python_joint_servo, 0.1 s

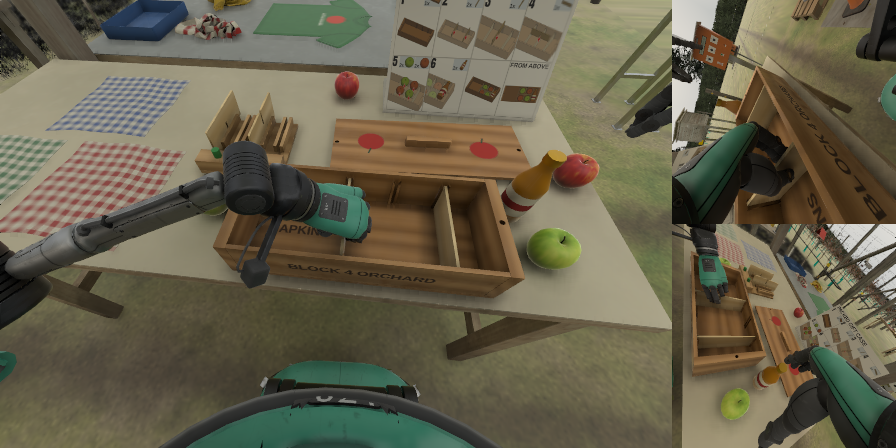R joints 77 109 -53 117 122 -69 -31, 378 -385 255, 1 0 -100, 75 66 1, 96, tips 15 -12 123, 21 106 124, 4 106 125, -13 107 122, -28 104 102. L joints 51 46 -61 131 58 -62 -30, 378 3 58, 39 -3 -92, 11 99 1, 2, tips 14 -37 124, 23 -55 125, 6 -54 125, -10 -43 56, -22 -42 51. Torso joints 233. Base. Head 3 49. Camera 135 4 451, 55 3 -83, 5 -100 -1
right.servo_j([1.344, 1.896, -0.919, 2.045, 2.133, -1.211, -0.534])
right.gripper.move(0.096)
right.move_thumb(0.015, -0.012, 0.123)
right.move_index(0.021, 0.106, 0.124)
right.move_middle(0.004, 0.106, 0.125)
right.move_ring(-0.013, 0.107, 0.122)
right.move_little(-0.028, 0.104, 0.102)
left.servo_j([0.888, 0.800, -1.059, 2.293, 1.004, -1.084, -0.527])
left.gripper.move(0.002)
left.move_thumb(0.014, -0.037, 0.124)
left.move_index(0.023, -0.055, 0.125)
left.move_middle(0.006, -0.054, 0.125)
left.move_ring(-0.010, -0.043, 0.056)
left.move_little(-0.022, -0.042, 0.051)
torso.move(0.233)
base.move(0.000, 0.000, 0.000)
head.move(0.051, 0.849)

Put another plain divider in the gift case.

left.servo_j([0.886, 0.801, -1.060, 2.292, 1.002, -1.082, -0.527])
left.move_thumb(0.014, -0.038, 0.124)
left.move_index(0.023, -0.056, 0.125)
